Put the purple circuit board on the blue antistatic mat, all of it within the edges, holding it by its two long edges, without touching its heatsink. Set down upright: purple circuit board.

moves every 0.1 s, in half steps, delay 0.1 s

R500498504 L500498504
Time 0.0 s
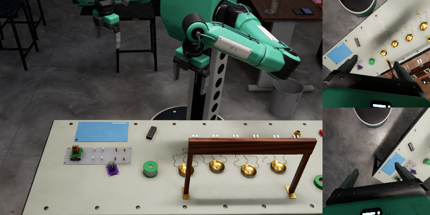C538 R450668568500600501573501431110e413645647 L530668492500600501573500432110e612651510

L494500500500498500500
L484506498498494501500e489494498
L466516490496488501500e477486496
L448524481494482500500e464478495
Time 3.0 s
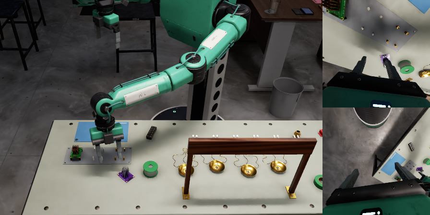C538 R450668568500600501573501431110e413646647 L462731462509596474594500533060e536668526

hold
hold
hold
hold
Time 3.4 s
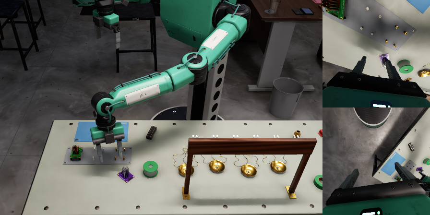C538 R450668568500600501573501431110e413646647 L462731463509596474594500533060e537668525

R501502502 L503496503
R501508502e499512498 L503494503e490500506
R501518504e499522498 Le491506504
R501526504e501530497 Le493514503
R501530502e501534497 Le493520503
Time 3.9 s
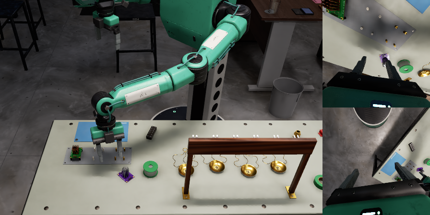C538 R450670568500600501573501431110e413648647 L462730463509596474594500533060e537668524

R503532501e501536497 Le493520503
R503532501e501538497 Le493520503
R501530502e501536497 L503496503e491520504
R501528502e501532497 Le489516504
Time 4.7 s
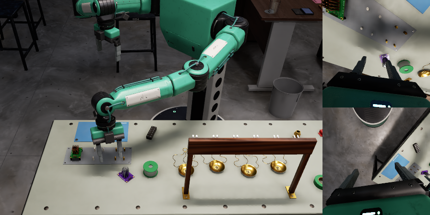C538 R449683568500600501573501431110e413660647 L462731463509596474594500533060e539675523

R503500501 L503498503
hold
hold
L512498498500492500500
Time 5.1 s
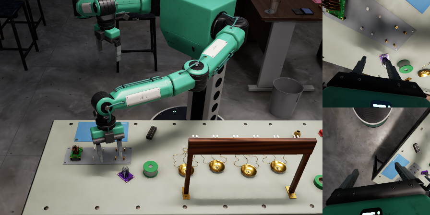C538 R450683568500600501573501431110e413660647 L462730463509596474594500533060e539675523

L525498493500484500500
L538498483500474500500
L549502477500466500500
R501498502 L553508475500464500500
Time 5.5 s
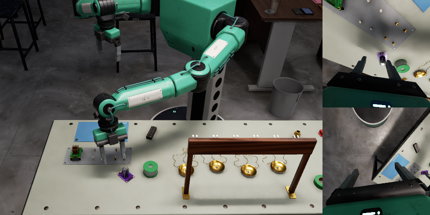C538 R450683568500600501573501431110e413660647 L465730461511596475591500541060e540675522

L552516478500462500490
L534530489498466501500
L518542497498472501500
L507542502500484500500
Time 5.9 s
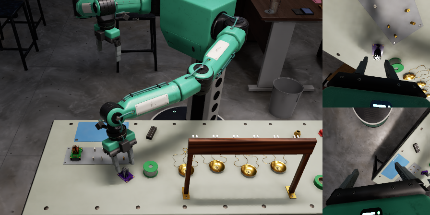C538 R450683568500600501573501431110e413660647 L476735455518596479575500567050e543677521

L503534503
L501528504
L503522503
L501512504
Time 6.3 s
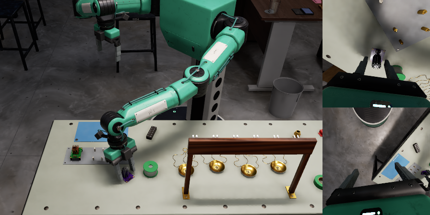C538 R450683568500600501573501431110e413660647 L477743455520596481570500572050e539682523

L501506504
hold
hold
L504502505
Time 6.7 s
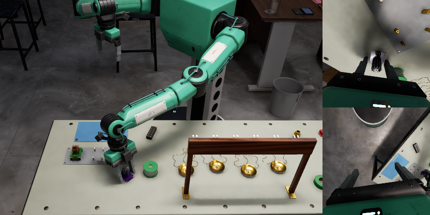C538 R450683568500600501573501431110e413660647 L477745455520596481570500572050e539683524

hold
hold
L502502506500500500483
hold
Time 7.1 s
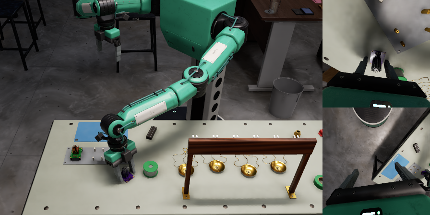C538 R450683568500600501573501431110e413660647 L477745455520596481570500572050e539683524

hold
hold
hold
hold
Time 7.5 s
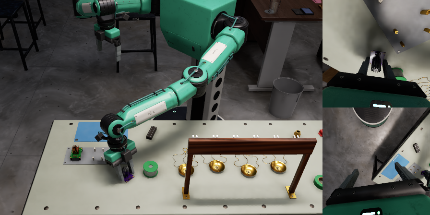C538 R450683568500600501573501431110e413660647 L477745455520596481570500572039e538683524

L503490503
L503474503
L505450502
L503438503e496466500
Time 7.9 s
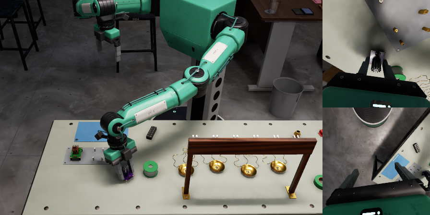C538 R449683568500600501573501431110e413660647 L477742455520596481570500572039e540682523

L503458503
hold
L502500506
hold
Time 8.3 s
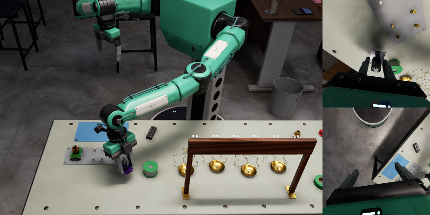C538 R450683568500600501573501431110e413660647 L477735455520596481570500572039e541677522

L502496506
L498496516
L489496532
L475498559
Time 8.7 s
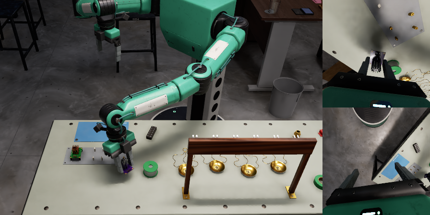C538 R450683568500600501573501431110e413660647 L476735457520596481570500572039e541677521

L464496580
L460496590
L458496591e483504511
L458498591e475502514
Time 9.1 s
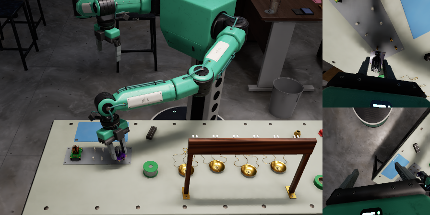C538 R450683568500600501573501431110e413660647 L468735474520596480570500572039e543679521

L458498591e470506518
L458502591e466510522
L459504589e464512524
L459506589e463510527
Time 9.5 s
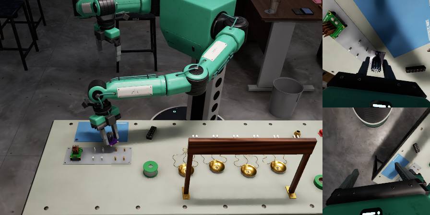C538 R450683568500600501573501431110e413660647 L458735493520596480570500572039e539680523

L459510589e460514530
L465516576e460514530
L471522563
L482526541
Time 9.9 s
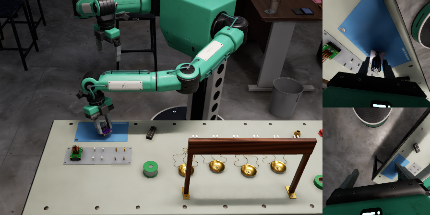C538 R449683568500600501573501431110e413660647 L449739510520596480570500572039e532682529

L490532525
L498526511
L501514504
L502504499
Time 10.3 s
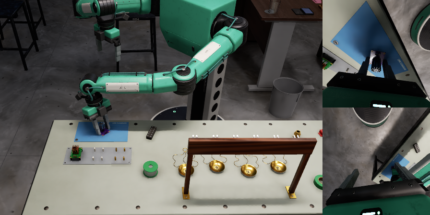C538 R449683568500600501573501431110e413660647 L447745515520596481570500572039e528686532

hold
hold
L502504499500500500525
hold
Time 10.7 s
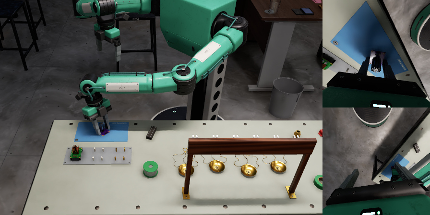C538 R450683568500600501573501431110e413660647 L447745515521596481570499572040e528686532

hold
hold
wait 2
L505482502
L505454502
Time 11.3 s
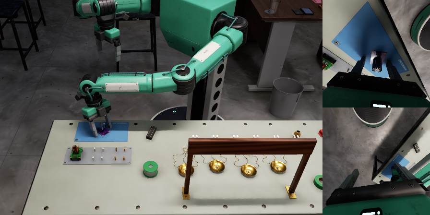C538 R449683568500600501573501431110e413660647 L446745515520596481570500572063e528686532

L504418500
L503402503e494446496
L503408501
L503430501
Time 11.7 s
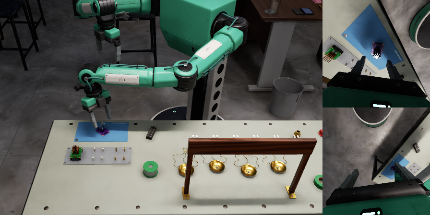C538 R450683568500600501573501431110e413661647 L447733515520596481570500572064e529678530

L501458502
hold
hold
hold
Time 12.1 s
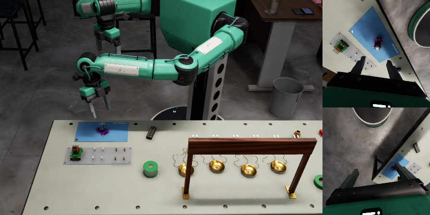C538 R449683568500600501573501431110e413661647 L447720515520596481570499572064e528673530

hold
L503498501
L502500499
hold
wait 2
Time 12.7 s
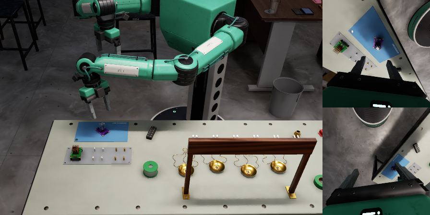C538 R449683568500600501573501431110e413661647 L447721515520596481570499572064e528673530

hold
hold
hold
hold
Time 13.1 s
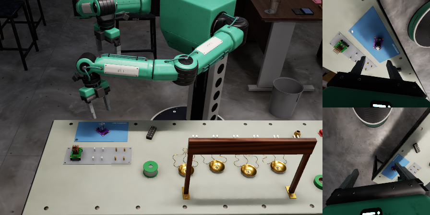C538 R449683568500600501573501431110e413661647 L447721515520596481570499572064e528673530

hold
hold
hold
hold
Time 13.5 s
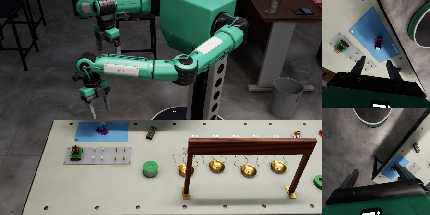C538 R449683568500600501573501431110e413661647 L447721515520596481570499572064e528673530

done
